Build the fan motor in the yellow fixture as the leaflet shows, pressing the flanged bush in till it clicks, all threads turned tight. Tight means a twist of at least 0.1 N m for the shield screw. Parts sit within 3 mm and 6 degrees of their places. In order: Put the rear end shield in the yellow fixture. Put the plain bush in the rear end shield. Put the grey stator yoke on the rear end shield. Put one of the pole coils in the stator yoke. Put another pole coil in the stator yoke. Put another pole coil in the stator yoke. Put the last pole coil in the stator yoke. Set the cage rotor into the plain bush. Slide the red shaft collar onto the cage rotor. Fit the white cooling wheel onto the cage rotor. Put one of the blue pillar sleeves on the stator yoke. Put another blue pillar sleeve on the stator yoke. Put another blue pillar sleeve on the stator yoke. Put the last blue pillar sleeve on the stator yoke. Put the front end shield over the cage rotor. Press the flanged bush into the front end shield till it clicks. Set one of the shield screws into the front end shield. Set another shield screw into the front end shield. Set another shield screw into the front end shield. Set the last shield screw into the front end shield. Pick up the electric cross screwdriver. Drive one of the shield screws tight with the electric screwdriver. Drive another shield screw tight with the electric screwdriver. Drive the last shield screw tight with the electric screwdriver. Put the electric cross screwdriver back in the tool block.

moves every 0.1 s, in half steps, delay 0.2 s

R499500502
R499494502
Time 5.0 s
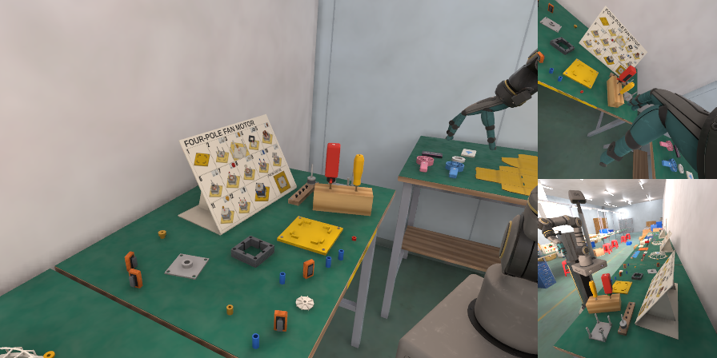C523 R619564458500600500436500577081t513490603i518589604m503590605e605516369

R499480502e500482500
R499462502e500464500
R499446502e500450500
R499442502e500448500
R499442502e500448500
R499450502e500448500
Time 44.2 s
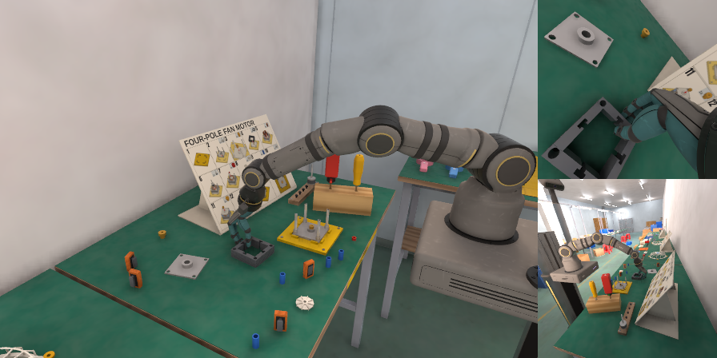C523 R483641463528594480423535554011t513528604i518551605m504552605e557552436

Rt503523490i499487494
Rm501492497
Ri500488495
hold
R499498501500500500500
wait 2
R501480501
R503458503
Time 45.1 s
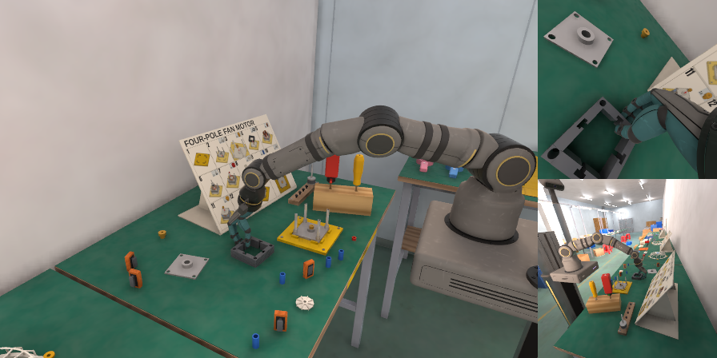C523 R483641463528594480423534554008t513529604i519550604m504551605e557553436

R510428507
R523412514496498501500
R547406529494496503500
R571416545493496504500e547402512
R591430556493496504500
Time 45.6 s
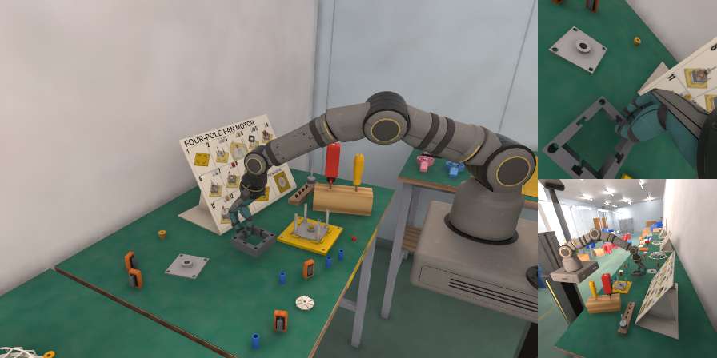C523 R486628465527594479422534553009t514529604i519550604m504551605e561541436

R601444560493496504500
R604452563490494504500
R604454563490494504500
R602456562490494504500
R597462559492496503500t500522491m500491496
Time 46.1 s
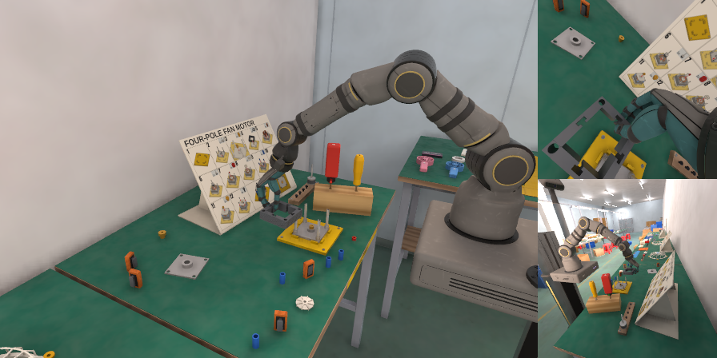C523 R507616477523594475419533548009t514529604i519550604m504551605e574522442

R584482549
R567504541494498500500
R541522527
R520528514
R506520506
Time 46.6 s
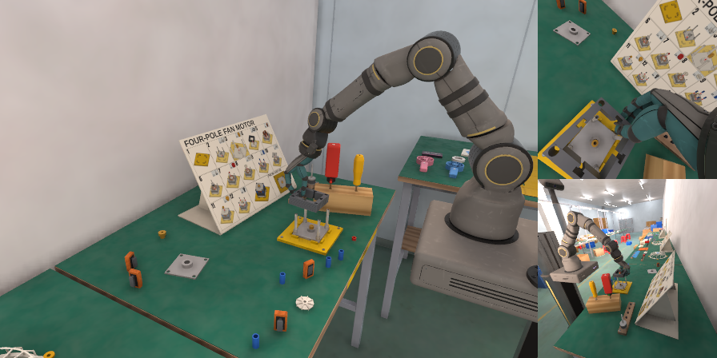C523 R523614487521594472417532545009t513529604i519550604m504551605e584516449

hold
hold
hold
R500498497500494494500
R500498494500490489500
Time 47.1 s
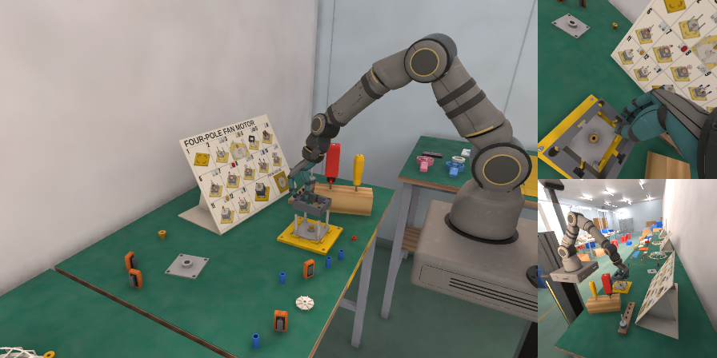C523 R524617488522594472417533545009t513529604i519550604m504551605e583517450

R501498496500490489500
hold
R501496501
hold
hold
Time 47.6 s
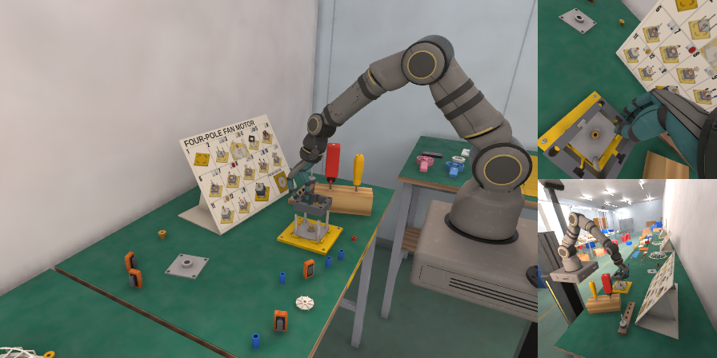C523 R524617487528592474417537541009t513529604i519550604m504551605e582517449

R499502501500500500500
R499508501
R499514501501502499500
R501514501
R501512501
R501506501500500500500
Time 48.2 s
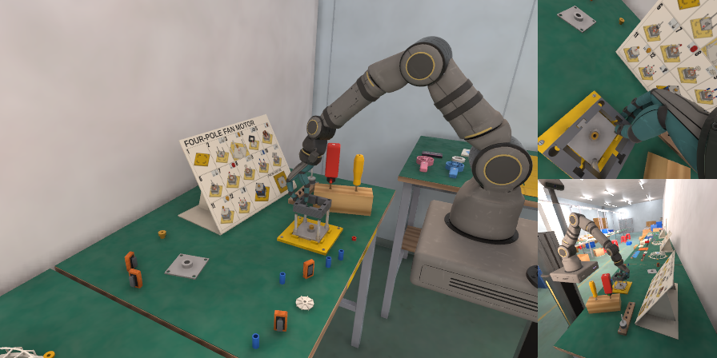C523 R524620487528593475417536542009t513529604i519550604m504551605e581518450

R501504501
R500502500
R500502500
R500502500
hold
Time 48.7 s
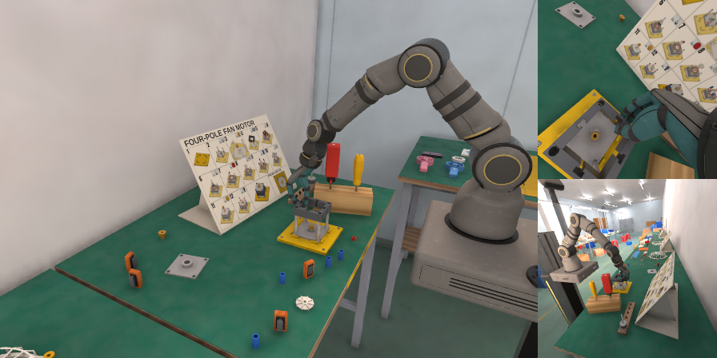C523 R524622487527593475417536542009t513529604i519550604m504551605e580519450

hold
hold
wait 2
R501510501i498489496m500490495
R501524501
R501534501
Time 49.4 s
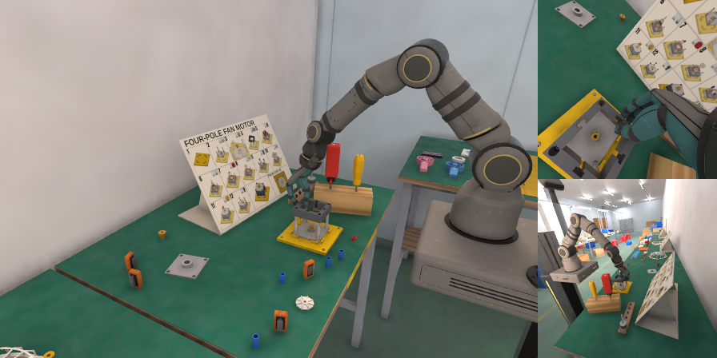C523 R524622487527593475417536542008t513529604i518550604m504551605e580520450

R500536500
R500536503
R501534501
R501528501
R501518501
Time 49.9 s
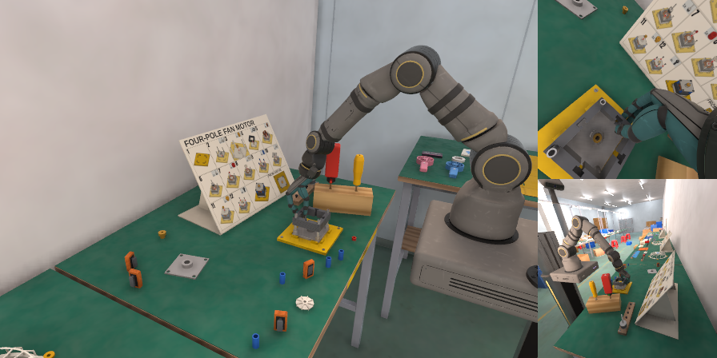C523 R524631487528593475417536542008t513529604i517550604m503551605e577524453

R501508501
R501504501500500500500t501517493i500491497m501493497
Rt500506498i500497499m500497499
Rt500499500i500501500m500501500
Rt500499500i500501500m500502500
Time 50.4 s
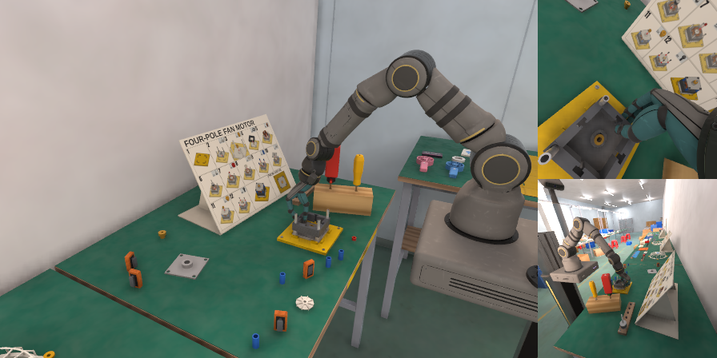C523 R524634487527593475417536542009t513529604i517550605m504551605e576525455

R500498500t500498500i500502500m500502500
Rt500498500i500502500m500502500
Rt500493500i500506500m500505500
Rt500494500
Ri501503500
hold
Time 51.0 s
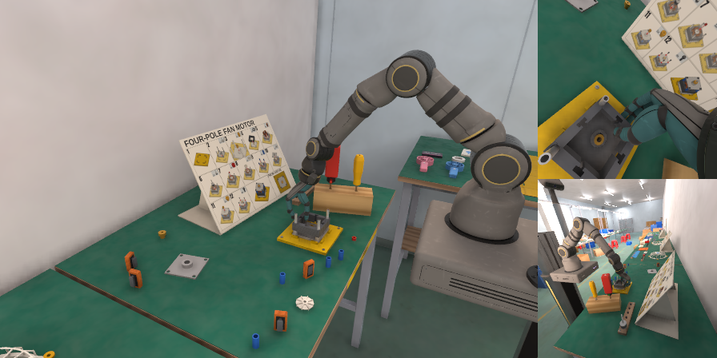C523 R524634487528593475417536542022t513522605i517557605m503556605e576525455

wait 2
R501482501
R501464501
R501446501
R501440501
R500444500
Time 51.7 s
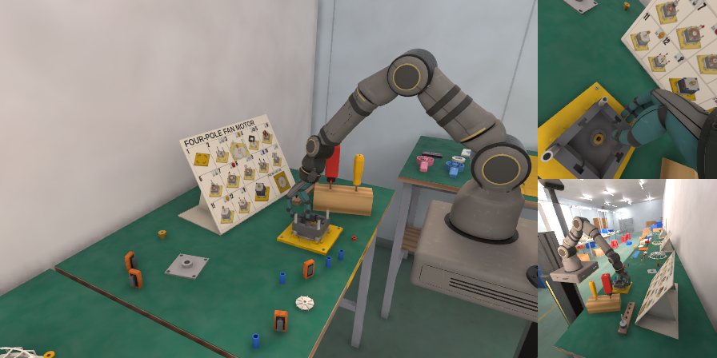C523 R524630487527593475417536542024t513521604i518557605m503558605e578523453

R500456500
R501474501
hold
hold
hold
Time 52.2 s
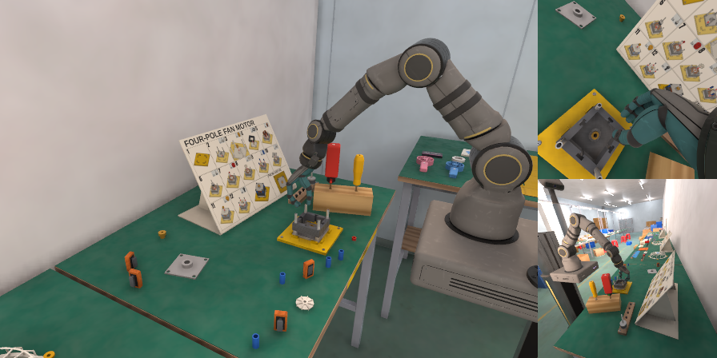C523 R524621487527593475417536542024t513521604i518557605m503558605e581519450

Ri500500501
Rt500497501i500505502m500497498
Rt499488502i498515502m500486489
Rt499477501i496524500m501480474
Rt500473498i495525497m502482466
Rt501480497i497517497m501493473
Rm501499483
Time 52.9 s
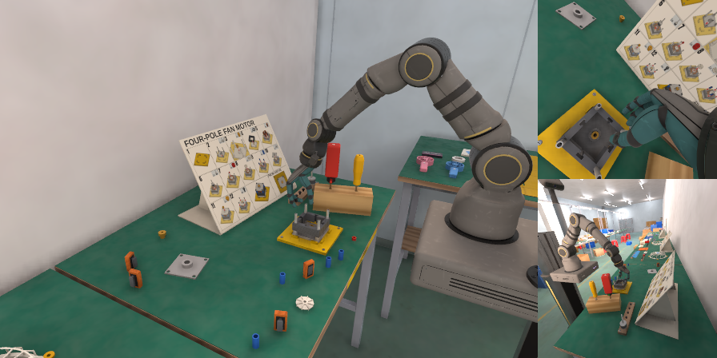C523 R524621487528593475417536542041t512505607i515577607m504540587e581519450

Rm500500492
Rm500500496
R497498497t500502501i500493502
R490500482500498503500t500508501i500488501
R481500462501496504500t500511501i500485501
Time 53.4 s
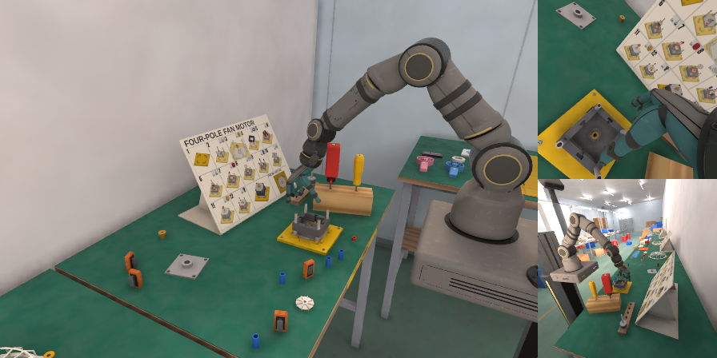C523 R524621487528593475417536542060t513490603i513589604m505536563e580519450

R470502434503494506500t500511501i500489500
R460502413503492508500t500509500i500489500
R454502396504490510500t500506499i500496500
R451500387504488513500t499503498i499496500
R453502380504486516500t499507499i499497499
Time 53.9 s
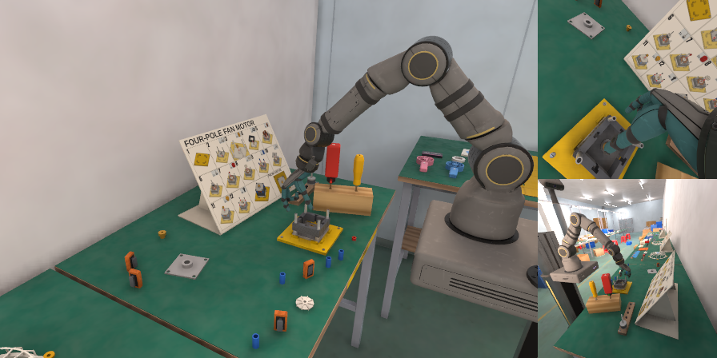C523 R518621475525594478414532539036t513504606i513569606m505537563e580517444

R457502376504484516500t500501500i500496500m500500499
R465502373504484516500t501509500i501487499m500500498
R472502371503484517500t500503500i500500501m501500500
R481502371503484517500t500507499i500496499m501500500
R492504371503484517500t500501500i500506500m500500501
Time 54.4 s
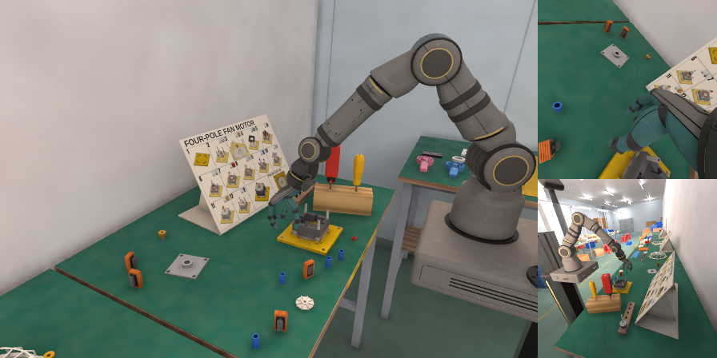C523 R509622449517597483407521530025t513511605i513560605m505537561e580516434

R501502368503484517500i500504500
R508502370502484518500
R513502373502484516500
R516504378500486514500
R516502392500490511500
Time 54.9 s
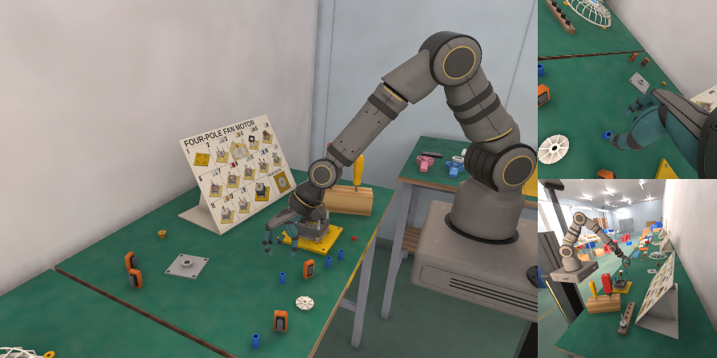C523 R507622420505599487402508519025t513513605i513566606m505537562e582515423

R514502409500492508500
R511500429500494506500
R508500449500496506500
R504500470
hold
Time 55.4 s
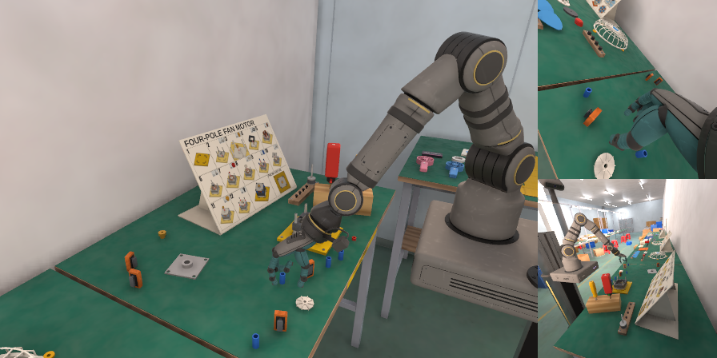C523 R510623399499599488401501512026t513513605i513566606m505537562e585515411

hold
hold
R491510492
R482522482499500499500
R477540475
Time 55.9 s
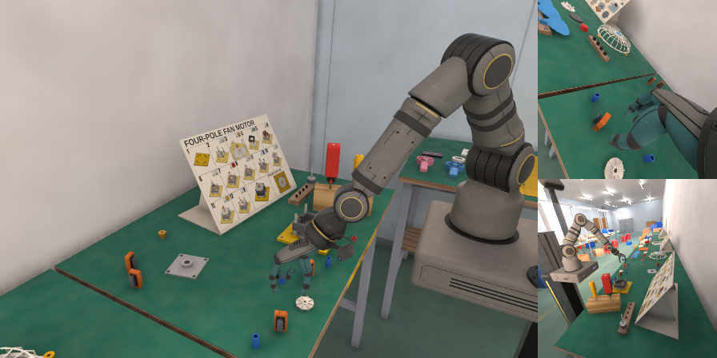C523 R510624396498599488401499512026t513513605i513566606m505537562e585516409

R479550479499502499500e463540483
R487548487e465536493
R494540494e470526502
R499524499e482514504
Re492508503
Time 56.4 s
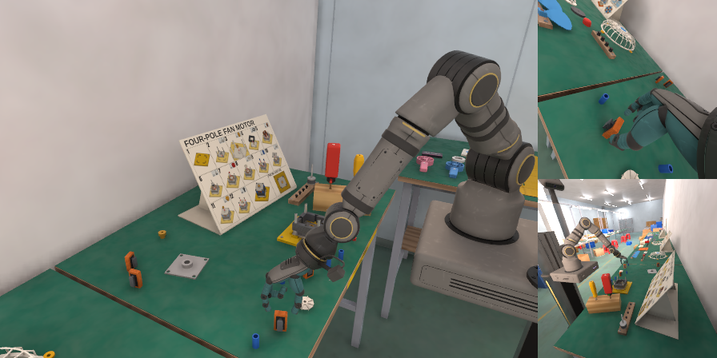C523 R506633391499599487401501513026t513513605i513566606m505537562e578523406

hold
hold
hold
Rt500503500i500497500
Rt500509500i500491500
Rt500502500i500497500
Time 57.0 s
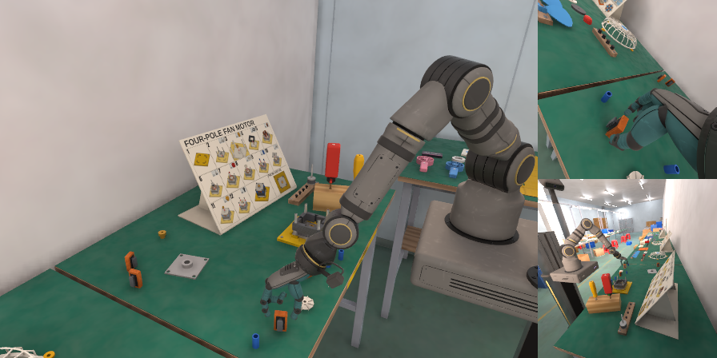C523 R506635391499599487401500512025t513514605i513565606m505537562e577524407

Rt500507499i500494499m500500499
Rt500503500i500496500m500500501
Rt500504500i500495500m500500501
Rt500503500i500496500m500500501
Ri500497499m500500499
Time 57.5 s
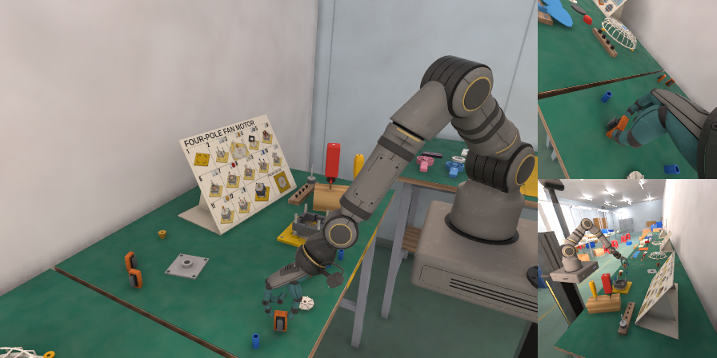C523 R506635391499599487401500512014t513521605i513557606m505537563e577524407

Rt500508498i501492498m500500497
Rt501513496i502488496
Rm500500497
Rt501513496i502487496m500500497
R500500503t501513497
Rm500500497
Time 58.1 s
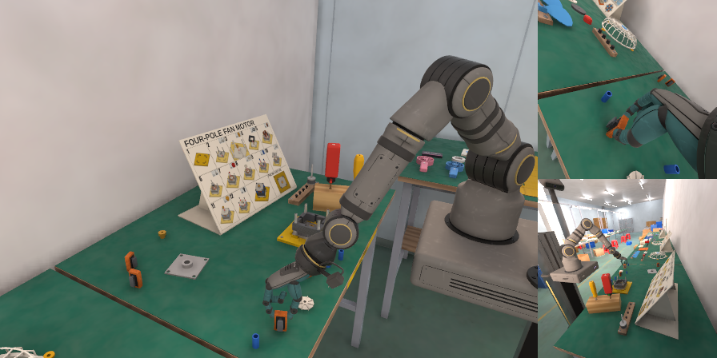C523 R506635391499599487401500512011t513522604i514556605m505537559e577524407

hold
hold
R500480503m500500498
R501458507500502500500
R506432525500506500500
R512420548500508500500m500501498
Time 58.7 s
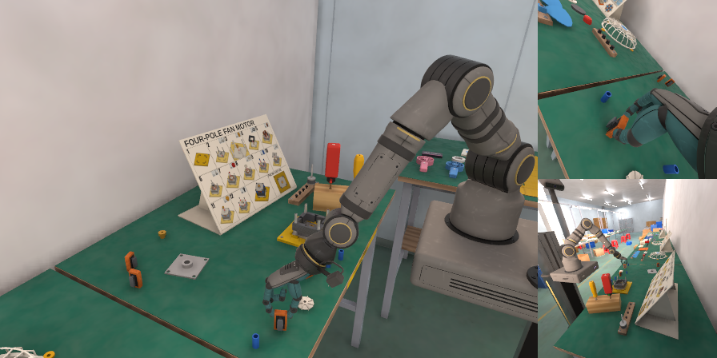C523 R506632392499599487401500513011t513522604i514556605m505537555e579523406

R520424579500510500500
R526438602500512500500
R532456619500516500500
R533468626500516500500
R535476627499518499500
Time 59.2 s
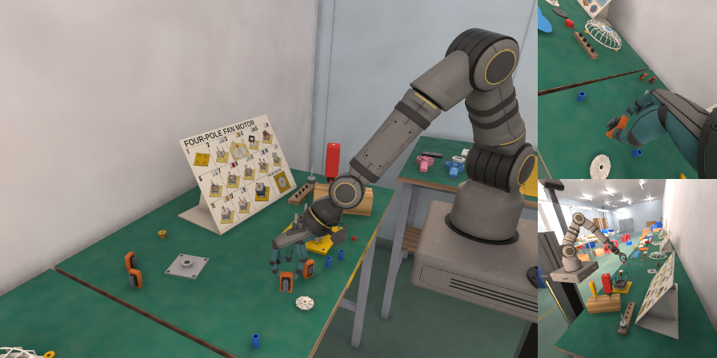C523 R510618408497599487402500521012t513522604i514556605m505538553e589512414

R533480629499518499500
R533480629500518500500
R533480629500518500500
R535480627500516500500
R535480627500516500500
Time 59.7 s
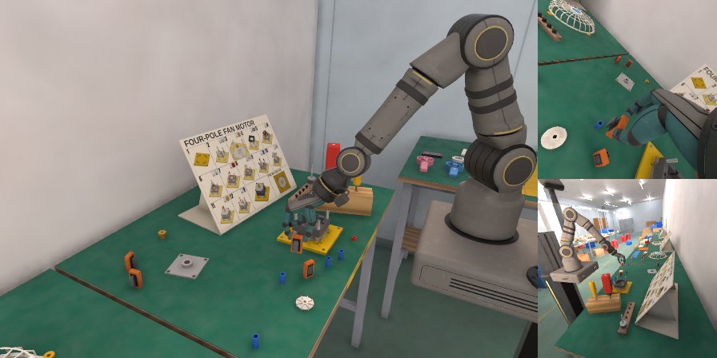C523 R518613435496599487406500533012t513522604i514556605m505538553e595506431

R535482630500516500500
R535484630500516500500
R533490629500516500500
R532498621500514500500t503513497i501487497
R525522595500510500500
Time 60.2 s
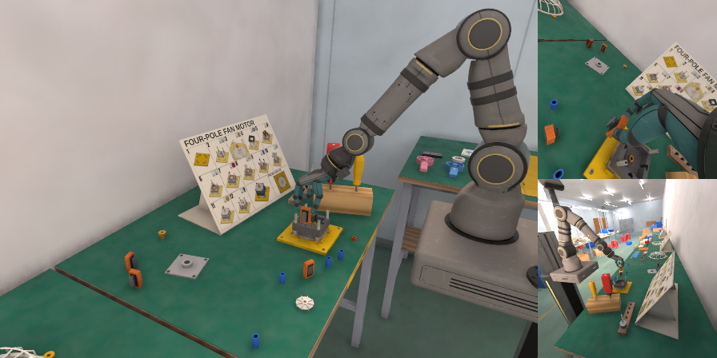C523 R525609462494599488410500544012t513522604i514556605m505538553e603505444

R517542562500506500500
R509552531
R504546513
R501528504t500513496
hold
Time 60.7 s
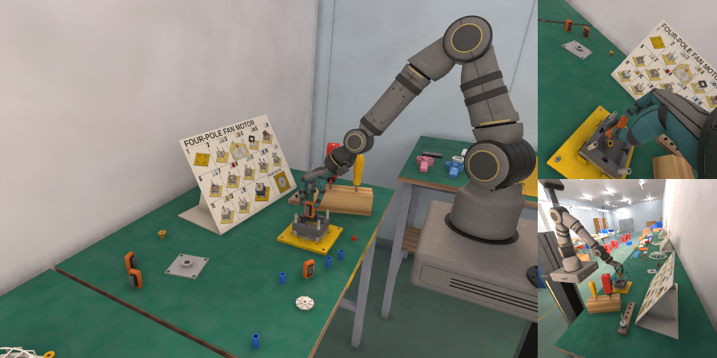C523 R528617475494599488412500548012t515523604i513556606m505538553e602509456

hold
R500500500
hold
hold
R500506503
R499512504500498500500
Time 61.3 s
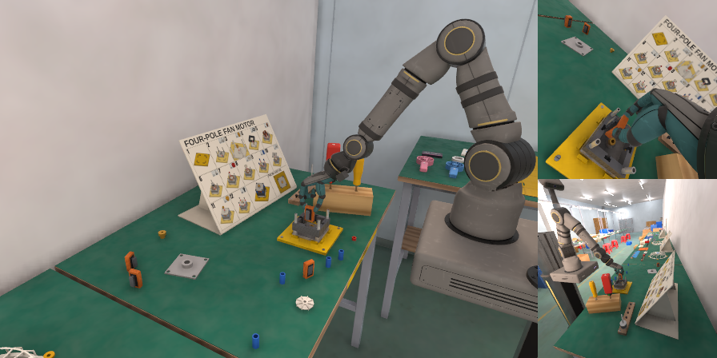C523 R528619475493599488412500548012t514523604i513556606m505538553e601510457

R499516504501496501500
R499516504
R500516503
R500516503
R499512499
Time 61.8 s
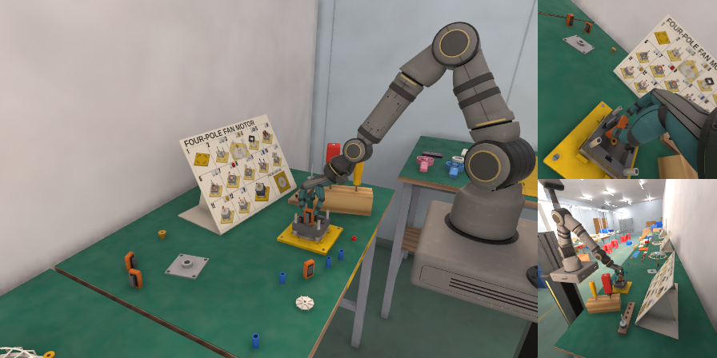C523 R528622476493599489412499547012t514523604i513556606m505538553e599512459

R497506497
R497504497t499512497
R500504500
R501506501
R501506501
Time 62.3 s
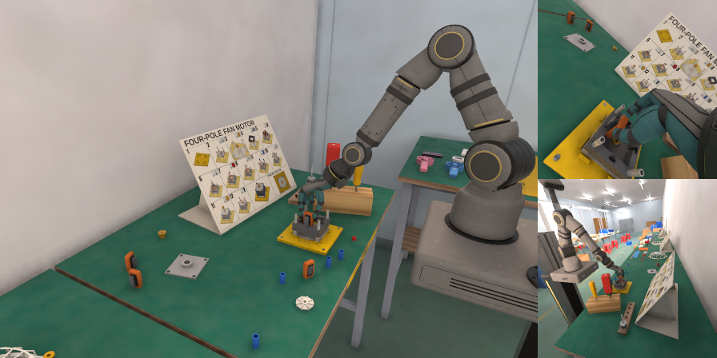C523 R528624475493599489412499547012t513523604i513556606m505538553e598513460

R500506500
R500504500
R499502501
hold
hold
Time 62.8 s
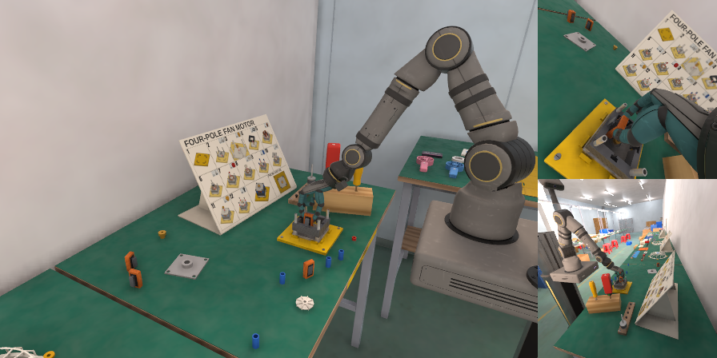C523 R528625475493599489412499547012t513523604i513556606m505538553e597514461

R500500500
hold
hold
R501506501t502513497
R501514501
R501520501
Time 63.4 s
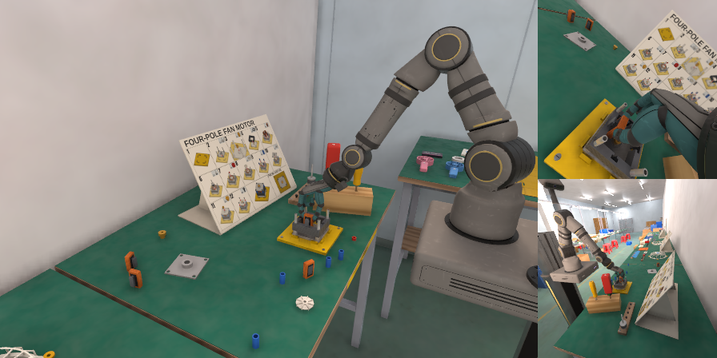C523 R528625475493599489412499547012t513523604i513556606m505538553e597514461

R500520500
R499518501
R499514501
R499510501
Rt500510497i501490497
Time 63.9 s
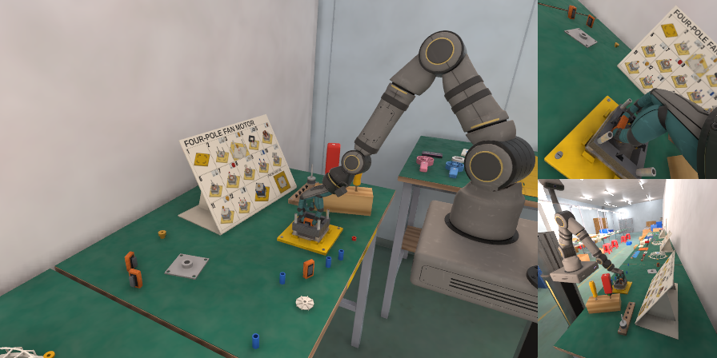C523 R528630475493599489412499547012t514523605i513556606m505538553e595516463

Rt500503499i500497499
Rt500499500i500501500
Rt500499500i500501500
R501500501t500498500i500502500
Rt500498500i500502500
Rt500495500i500505500m500500501
R500500500t500496500m500499505
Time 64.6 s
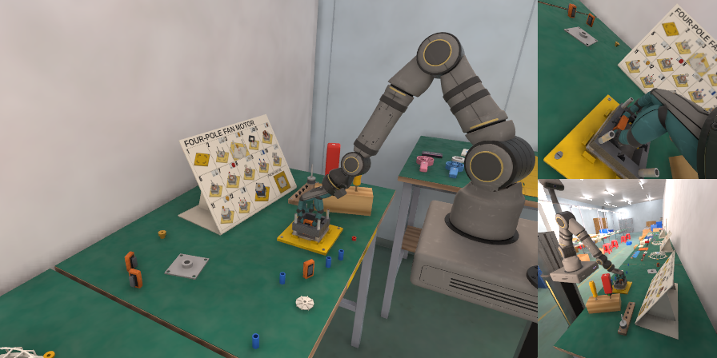C523 R528630475493599489412499547015t513520605i513558606m505538553e594517464

Rt500498500i500503500m500500505
Rm500500505
Rm500500505
hold
hold
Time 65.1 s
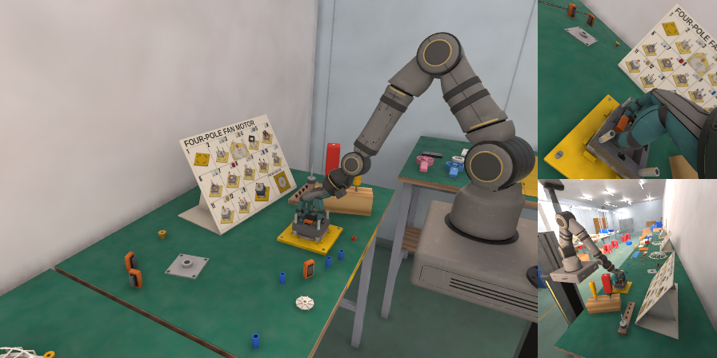C523 R528630475493599489412499547021t513517605i513563606m505537559e594517464

R500478500m500500501
R500454500501498499500t500497500i500502500
R500430494501490499500t500496500i500503500
R497424486503480497500
R496444470506470497500
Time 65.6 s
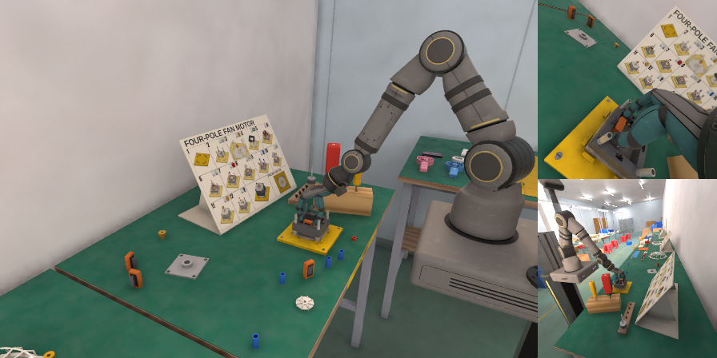C523 R528626475493599489411499546022t513516605i513564606m505537562e598513460

R494470458508462497500
R494492449508456497500
R491502449508454497500
R493508451508454497500
R493510453510454499500
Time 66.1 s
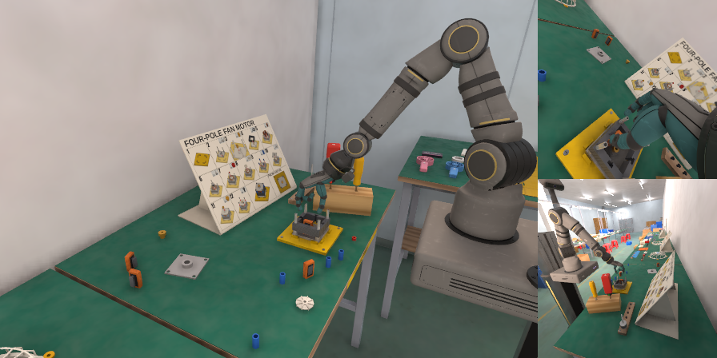C523 R527617467498600493403499522026t513513605i513565606m505537562e604510459

R494510455508454500500
R494510455510454501500
R494512455510456501500
R495512453510456501500
R495512453509456503500
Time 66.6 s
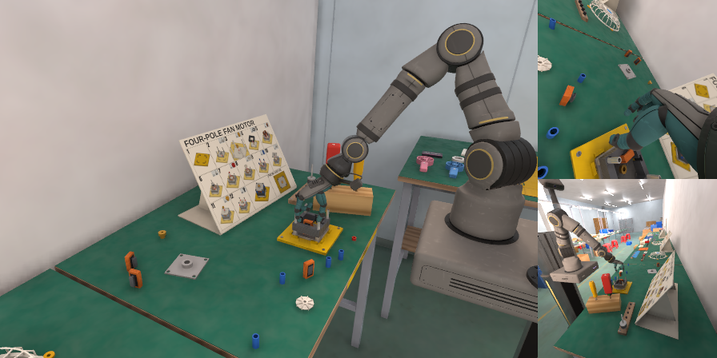C523 R526619457500600501401500488026t513513605i513565606m505537562e603514465

R495510451509454503500
R494510449509454503500
R494512446509456503500
R494512449507462504500
R494510455504468504500
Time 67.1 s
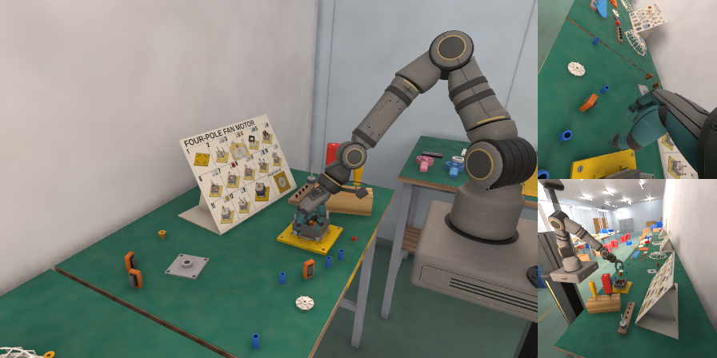C523 R525622447497600507411500455026t513513605i513565606m505537562e600518470

R498506470503480503500
hold
hold
hold
R499500501
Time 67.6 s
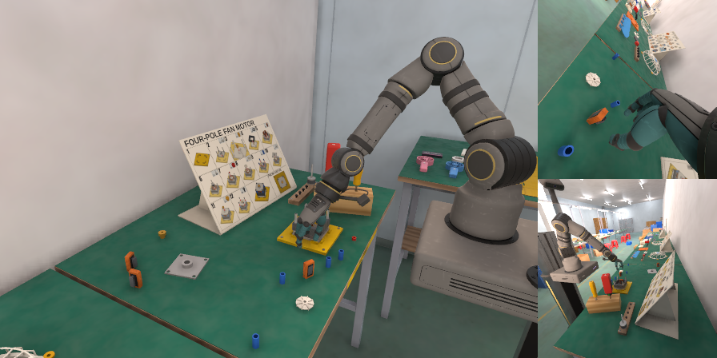C523 R524623439493599510420500440026t513513605i513565606m505537562e598520471

hold
hold
R501510487500502500500
R503522472
R503538463500504500500
R501546467
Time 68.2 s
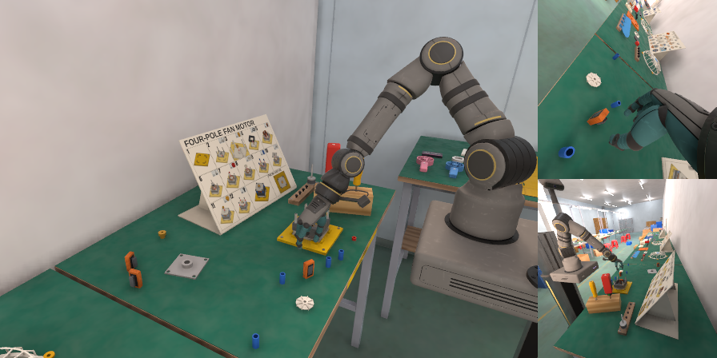C523 R524625437493599510420500440026t513513605i513565606m505537562e595520469

R501548482
R500540492
R501524499
hold
hold
